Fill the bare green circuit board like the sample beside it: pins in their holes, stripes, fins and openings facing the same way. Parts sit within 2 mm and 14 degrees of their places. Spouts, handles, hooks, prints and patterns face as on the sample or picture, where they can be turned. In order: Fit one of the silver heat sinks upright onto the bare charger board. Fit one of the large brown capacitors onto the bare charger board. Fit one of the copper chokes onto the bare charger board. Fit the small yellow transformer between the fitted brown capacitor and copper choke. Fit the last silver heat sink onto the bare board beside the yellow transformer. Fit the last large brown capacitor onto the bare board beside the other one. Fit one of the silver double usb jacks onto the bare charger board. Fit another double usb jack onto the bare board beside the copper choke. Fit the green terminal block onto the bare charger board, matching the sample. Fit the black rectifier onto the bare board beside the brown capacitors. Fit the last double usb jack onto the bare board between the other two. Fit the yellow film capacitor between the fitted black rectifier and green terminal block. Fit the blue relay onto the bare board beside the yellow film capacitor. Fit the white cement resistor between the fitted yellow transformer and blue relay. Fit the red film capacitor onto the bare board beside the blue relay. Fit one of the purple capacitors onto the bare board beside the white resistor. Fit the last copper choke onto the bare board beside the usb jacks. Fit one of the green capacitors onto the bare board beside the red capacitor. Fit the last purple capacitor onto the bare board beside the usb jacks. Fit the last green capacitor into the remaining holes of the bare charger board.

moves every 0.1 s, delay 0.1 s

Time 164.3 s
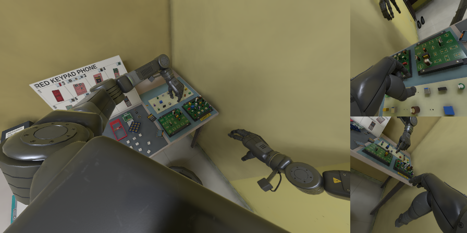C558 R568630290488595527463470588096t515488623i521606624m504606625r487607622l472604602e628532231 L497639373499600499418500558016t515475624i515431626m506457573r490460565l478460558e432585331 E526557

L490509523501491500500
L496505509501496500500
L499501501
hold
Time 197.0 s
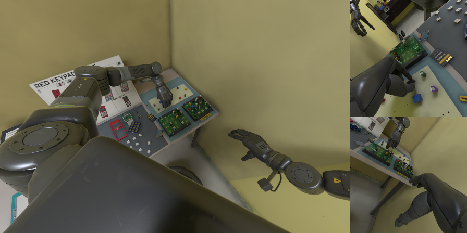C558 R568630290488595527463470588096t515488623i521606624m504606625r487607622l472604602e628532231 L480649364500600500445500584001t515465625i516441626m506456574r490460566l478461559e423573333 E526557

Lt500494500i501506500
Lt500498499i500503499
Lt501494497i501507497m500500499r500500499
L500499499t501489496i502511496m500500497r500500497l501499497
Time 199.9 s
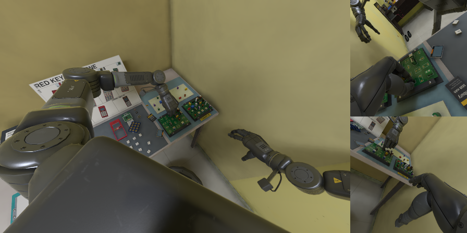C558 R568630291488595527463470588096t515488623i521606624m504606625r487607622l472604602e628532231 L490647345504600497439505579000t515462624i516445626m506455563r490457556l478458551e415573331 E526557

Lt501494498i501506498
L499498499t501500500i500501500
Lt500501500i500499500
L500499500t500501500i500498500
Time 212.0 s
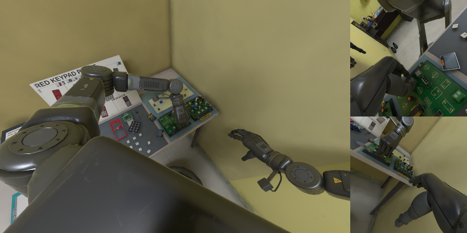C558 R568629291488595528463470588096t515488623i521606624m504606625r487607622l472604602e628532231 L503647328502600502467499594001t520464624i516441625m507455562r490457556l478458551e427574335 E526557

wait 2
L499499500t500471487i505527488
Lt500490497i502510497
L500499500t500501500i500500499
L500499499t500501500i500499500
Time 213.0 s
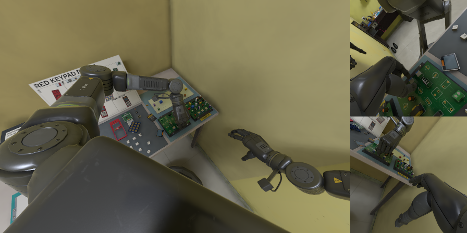C558 R568629290488595527463470588096t515488623i521606624m504606625r487607622l472604602e628532231 L503646327502600502467499594006t520467625i516437625m507455562r490457556l478458551e427573335 E526557

L501485503500498500500t496507500i499494500m499501508r500502506l500501504e498490502
L501481508500494500500t496503500i499498500m500502508r500501503l501501503
L503485520500486500500i500501500m500501507r500503504l501501506
L506493532499477500500i500501500m500500504r500502504
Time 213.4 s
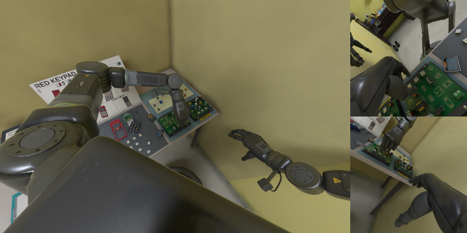C558 R568630291488595527463470588096t515488623i521606624m504606625r487607622l472604602e628532231 L503639331502600502460499592016t516475625i515431625m507457571r490459561l478460554e425570335 E526557

L508498543499469500500l500501504
L509499550500465500500r500500502l500500502e498497500
L510499551500464500500m500499501r500499501e500496501
L510499551500464500500r500499501e504498502
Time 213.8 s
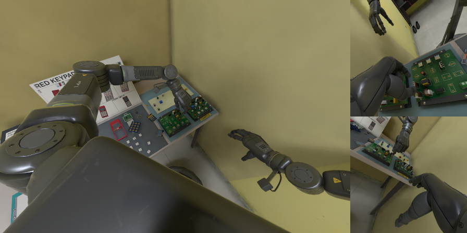C558 R568630291488595527463470588096t515488623i521606624m504606625r487607622l472604602e628532231 L507638350500600501423500563016t516475625i515431625m506457573r490460565l478461559e424569335 E526557

L510499551500463500500e506499502
L510499552501463500500e508497503
L510499551501463500500e512496505
L510499551501463500500e516496506
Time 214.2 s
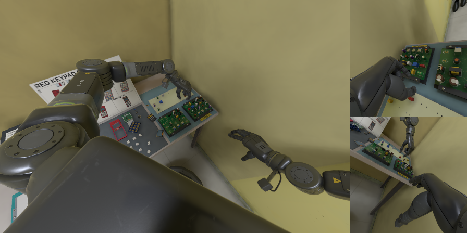C558 R568630290488595527463470588096t515488623i521606624m504606625r487607622l472604602e628532231 L512639376499600500400499505016t516475625i515431625m507456574r490460566l479461560e429568337 E526557

L510502551501464500500e522496506
L510506550501465499500e527498506
L509512542501470499500
L507516532501476500500
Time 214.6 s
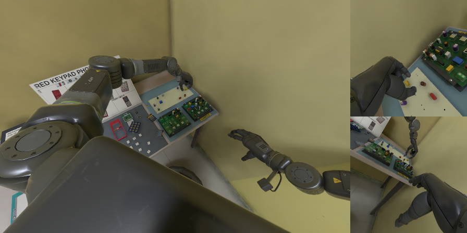C558 R568630290488595527463470588096t515488623i521606624m504606625r487607622l472604602e628532231 L516641395500600499408500460016t516475625i515431625m507456574r490460566l479461560e437567338 E526557

L504513518501486500500
L502507507501494500500
L500503501
hold
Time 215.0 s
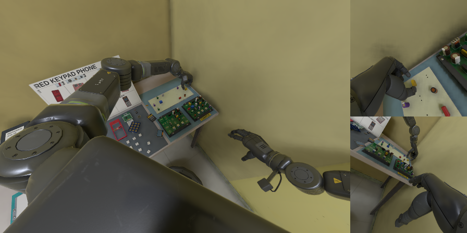C558 R568630290488595527463470588096t515488623i521606624m504606625r487607622l472604602e628532231 L517646402500600499417500444016t516475625i515431625m507456574r490460566l479461560e445570339 E526557

hold
hold
L500504499t500494499i500504500
L500508499
L500507499t499495500i500504500
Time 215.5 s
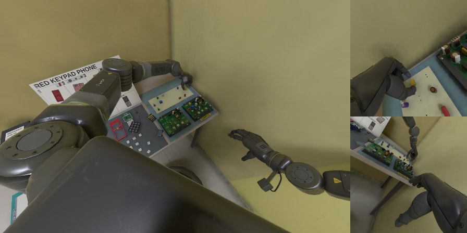C558 R568630290488595527463470588096t515488623i521606624m504606625r487607622l472604602e628532231 L517648402500600500417500444012t516472624i515433625m507456574r490460566l479461560e445570339 E526557

L500503499t499497500i500504500
Lt499497500i500504500
Lt500496500i500504500
Lt500499500i500505500
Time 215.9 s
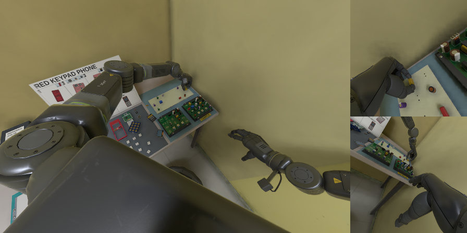C558 R568630290488595527463470588096t515488623i521606624m504606625r487607622l472604602e628532231 L517649402500600500417500444006t515468624i515437625m507456574r490460566l479461560e446572338 E526557

Lt501498499i501503499
Lt501493498i501507498m500500498r500500498l500500498
L499498500t502488496i502510496m500500497r500500497l501500497
L499494500t501489497m500500497r500500497
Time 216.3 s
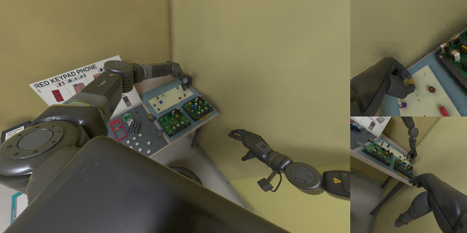C558 R568630290488595527463470588096t515488623i521606624m504606625r487607622l472604602e628532231 L517649402500600500417500444005t515467624i516439625m507456573r490460565l478461558e446572338 E526557

L500489499t501489497i502510497m500500497r500500497l501499497
L499480498500501500500m500500497r500500497
L498474496500503500500m500500497r500500497l500500498
L492479487500509500500m500500497r500500497l500500498e481487501
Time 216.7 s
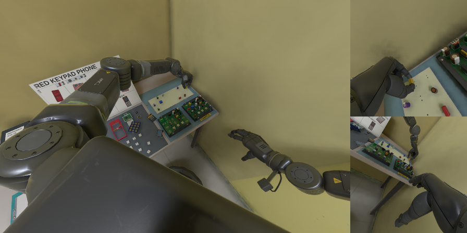C558 R568630290488595527463470588096t515488623i521606624m504606625r487607622l472604602e628532231 L517643402500600500416500445004t515466624i516439625m507456569r490460561l479460555e444569339 E526557

L487488476500517500500
L480495465500525500500m500500497r500499498l500499498
L475498455500532500500
L472499451499536500500m500500497r500499498l500499498
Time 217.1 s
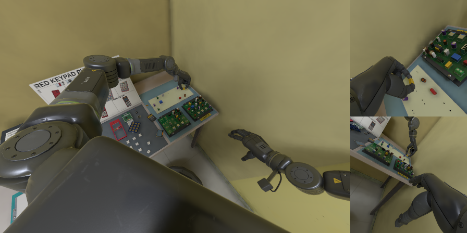C558 R568630290488595527463470588096t515488623i521606624m504606625r487607622l472604602e628532231 L509639387500600501402500478004t515466624i516439625m507456565r490459558l479459552e429567337 E526557

L472499449499538500500e472503490
L473500448499538500500e476501491
L473500449499537500500m500499499r499498499e478499491
L472500449499537500500
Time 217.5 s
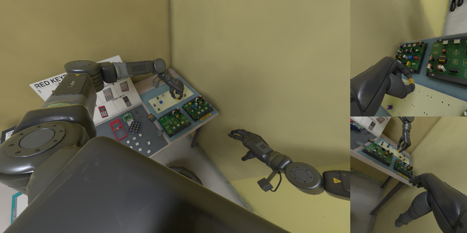C558 R568630291488595527463470588096t515488623i521606624m504606625r487607622l472604602e628532231 L497639366500600501406500534004t515466624i516439625m507455563r490458556l478458551e417568333 E526557

L473500450499537500500
L475502453499535500500
L477504458499530501500
L484510471499521501500
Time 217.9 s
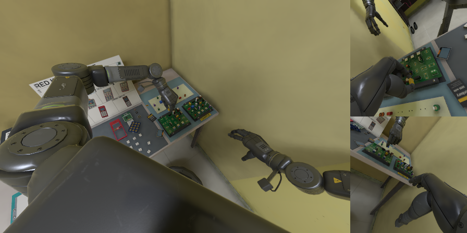C558 R568630291488595527463470588096t515488623i521606624m504606625r487607622l472604602e628532231 L486640346500600501435500576005t515466624i516439625m507455563r490457556l478458551e411568329 E526557

L491514484499512500500e501502500
L496512492499506500500
L499506498
L500503499
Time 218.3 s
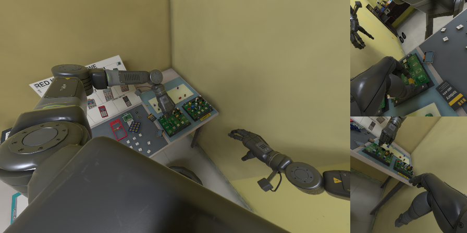C558 R568630291488595527463470588096t515488623i521606624m504606625r487607622l472604602e628532231 L484644341501600500444500583005t515466624i516439625m507455563r490457556l478458551e411569329 E526557

hold
hold
hold
L500500500500498500500
L499500500499496499500
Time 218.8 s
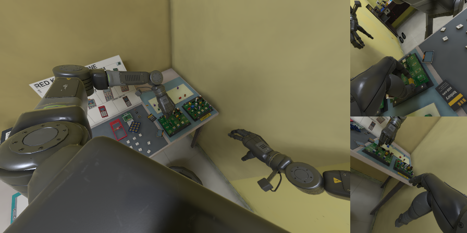C558 R568630291488595527463470588096t515488623i521606624m504606625r487607622l472604602e628532231 L484645341500600500444500583005t515466624i516439625m507455563r490457556l478458551e411569329 E526557

L499501500
L499503500
L500504499
L500504499
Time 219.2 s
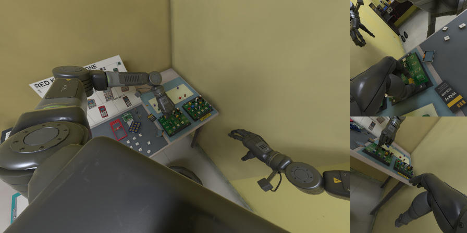C558 R568630291488595527463470588096t515488623i521606624m504606625r487607622l472604602e628532231 L484646342501600499441502581005t515466624i516439625m507455563r490457556l478458551e411570329 E526557

L500503499
Lt503490497
hold
hold
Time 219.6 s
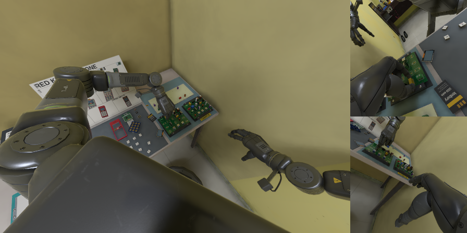C558 R568630291488595527463470588096t515488623i521606624m504606625r487607622l472604602e628532231 L484647342501600499441502581005t515466624i516439625m507455563r490457556l478458551e411570329 E526557

L500500499t501495499i500506499
L500499499t499500500i500501500
Lt499501500i500499500
Lt500502500i501498500
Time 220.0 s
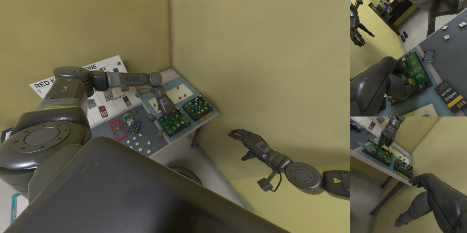C558 R568630291488595527463470588096t515488623i521606624m504606625r487607622l472604602e628532231 L484647342501600499441502581007t515468624i516438626m507455563r490457556l478458551e411570329 E526557

L500498500t500502500i500498500
L500496500t500503500i500497500
L500494499t500506500i499495500m500501504r500501504l500500502
L499492499m500502507l500501503
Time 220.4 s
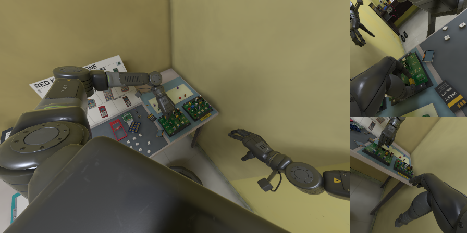C558 R568630290488595527463470588096t515488623i521606624m504606625r487607622l472604602e628532231 L484646341501600499441502581012t515471624i516434626m507455564r490458557l478458551e411570329 E526557

L499489501500498500500m500502507r500502507l501502506
L499487504500494500500m499500506
L497490510501485500500t500501500m499500505r500499503l500500503
L495496516501476500500m500500502r500500502l500500502
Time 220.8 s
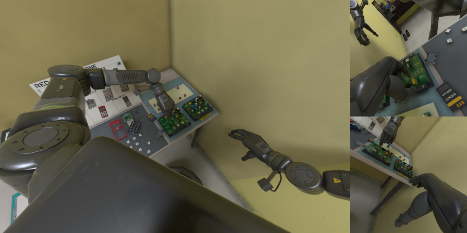C558 R568630291488595527463470588096t515488623i521606624m504606625r487607622l472604602e628532231 L483642343501600499436502577016t515475624i516431626m506457572r490459563l479460557e409568328 E526557

L492499521500470500500m500500502r500500502
L492499525500465500500e483492490
L492499525500463500500r500501501l500500501
L492499525500463500500
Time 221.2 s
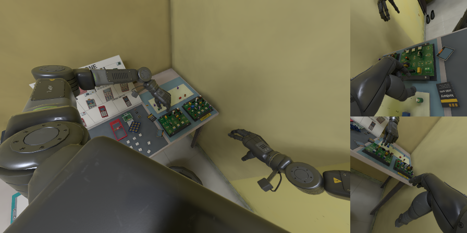C558 R568630291488595527463470588096t515488623i521606624m504606625r487607622l472604602e628532231 L481641353501600500408501538016t515475624i516431626m506457574r490459565l478460559e402566324 E526557

L492499526500463500500
L492499526500463501500
L492500525500463501500
L493502524501465500500
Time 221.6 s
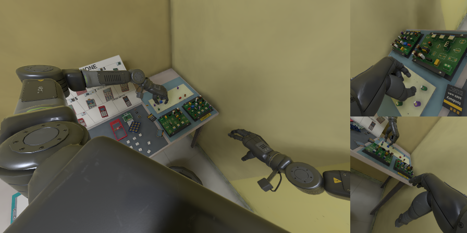C558 R568630291488595527463470588096t515488623i521606624m504606625r487607622l472604602e628532231 L477641365500600500402500483016t515475624i516431626m506457574r490460566l478460559e397563320 E526557

L495505520501471500500e500495501
L496509514500478500500
L498508508500487500500
L499506503
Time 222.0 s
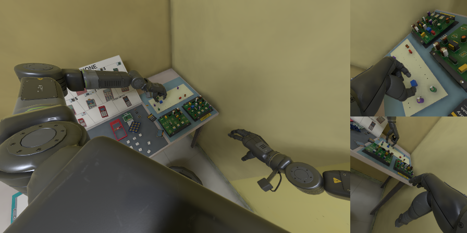C558 R568630291488595527463470588096t515488623i521606624m504606625r487607622l472604602e628532231 L474645373500600500416500446016t515475624i516431626m506457574r490460566l478460559e396562320 E526557

L500502501500498500500
hold
L500499499
hold
L500500499t500498500i499504499
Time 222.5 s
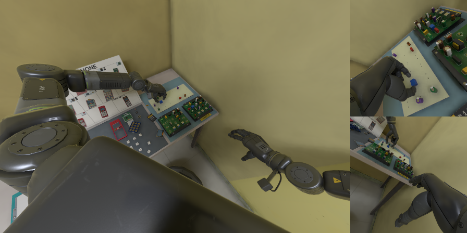C558 R568630291488595527463470588096t515488623i521606624m504606625r487607622l472604602e628532231 L474646373500600500417500444016t515475624i516431626m506457574r490460566l478460559e397563321 E526557

L500504499t500496500i500506499
L501508500500501500500t500496500i500506500
L501507500t500496500i500504500
L500504499t500496500i500504500
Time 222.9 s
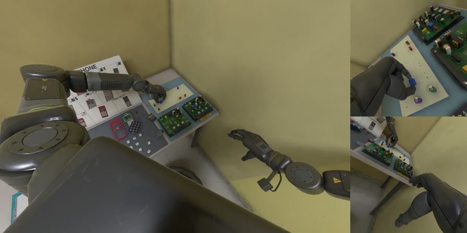C558 R568630291488595527463470588096t515488623i521606624m504606625r487607622l472604602e628532231 L475648373500600500417500445010t515471624i516437625m506457574r490460566l478460559e398564321 E526557

Lt500496500i500505500
L500500499t500501500i500501500
Lt501497499i501504498m500500499
Lt501492498i502508497m500500497r500500498l501500498
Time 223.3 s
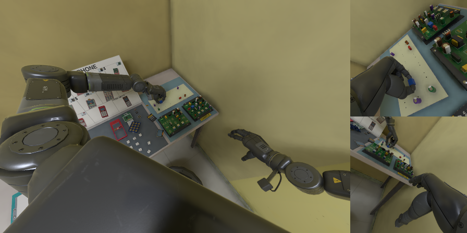C558 R568630291488595527463470588096t515488623i521606624m504606625r487607622l472604602e628532231 L474649373500600500417500445007t515470624i516439625m506457574r490460566l478460559e398564321 E526557

Lt501489497i502510497r500500497
L500498500m500500497r500500497l501500497
L500494499t501489497i501510497m500500497r500500497
L500489499m500500497r500500497l501500498
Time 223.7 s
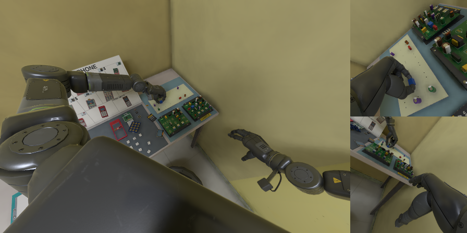C558 R568630291488595527463470588096t515488623i521606624m504606625r487607622l472604602e628532231 L474649373500600500417500445005t515468624i516440625m506457571r490460563l479460557e398564321 E526557

L500480499m500500497r500500497l500500498
L502474495m500500497r500500497l500500498
L507478483
L512488469m500500497r500499498l500499498
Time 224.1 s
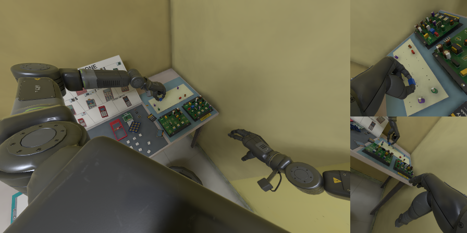C558 R568630291488595527463470588096t515488623i521606624m504606625r487607622l472604602e628532231 L476640370500600500417500445005t515469624i516440625m506456567r490460559l479460554e395561319 E526557

L518495453
L522499440
L522501439m500499498r500499499l500499498
L520504446
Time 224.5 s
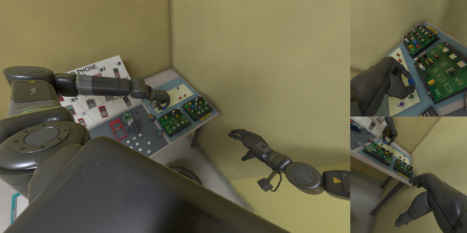C558 R568630291488595527463470588096t515488623i521606624m504606625r487607622l472604602e628532231 L483639350500600500417500445005t515469624i516440625m506456564r490459558l478459552e392562317 E526557

L514509464500499500500e506509504
L508513480r499499499e508508505
L503511492e504507502
L501507498
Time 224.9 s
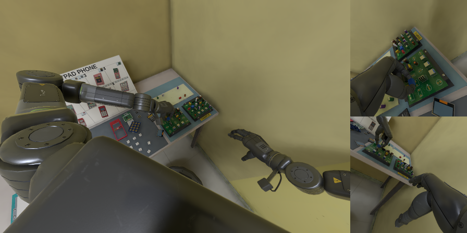C558 R568629291488595527463470588096t515488623i521606624m504606625r487607622l472604602e628532231 L488644336500600500417500444006t515469624i516440625m506455563r490458556l478458551e394566318 E526557

L500503500
hold
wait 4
L501499501
hold
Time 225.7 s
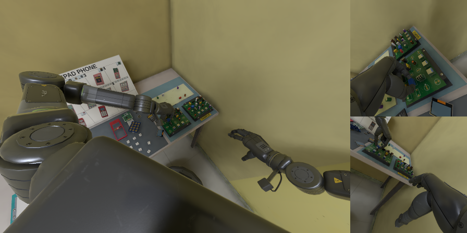C558 R568629291488595527463470588096t515488623i521606624m504606625r487607622l472604602e628532231 L488644336500600500417500444006t515469624i516440625m506455563r490458556l478458551e394567318 E526557

hold
hold
L500500500501499501500
L500501500502498501500
L500502499502498500500
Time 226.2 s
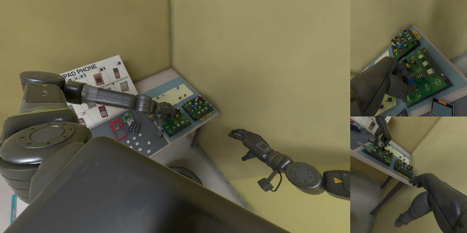C558 R568629291488595527463470588096t515488623i521606624m504606625r487607622l472604602e628532231 L488645336499600501418500443006t515469624i516440625m506455563r490458556l478458551e395567318 E526557

L500503499
L500504500
L500504500
L500503500
